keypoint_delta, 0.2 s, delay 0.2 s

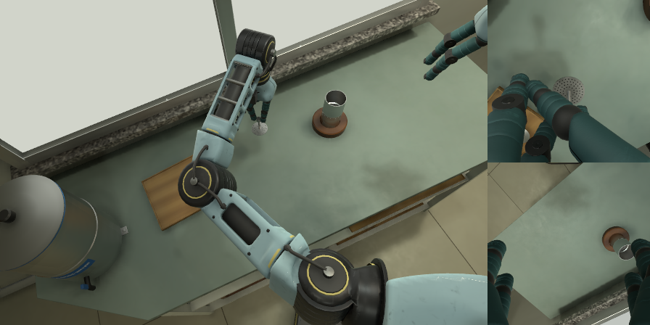R 357 444 382, 0 100 0, -97 0 23, 112, tips 19 -66 131, 19 66 131, -19 66 131, -19 -66 131. L -23 687 499, 0 100 0, 95 0 -31, 1, tips 19 -30 122, 19 -47 139, -19 -14 140, -19 13 140. Base. Camera 864, -9 89 44, 99 10 0

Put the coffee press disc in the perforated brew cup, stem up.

R500500500r500500500 L616474539497501503505501500t500494495i500504501m500504499r500497500 B500500500
